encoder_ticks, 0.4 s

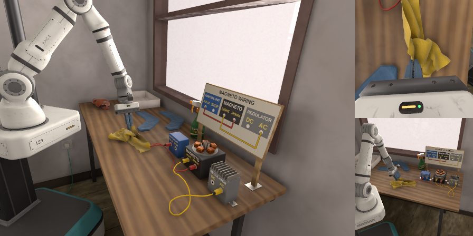R joints -49 33 126 -44 27 128, 389 266 43, 24 -20 -95, -64 -77 0, 2. Torso joints 390. Base. Camera 863 -562 449, -25 90 -35, 96 28 5
1496,2422,3487,1549,2356,3510,2,390,0,0,2048

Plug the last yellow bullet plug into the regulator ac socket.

1496,2432,3486,1535,2348,3525,26,390,0,0,2048
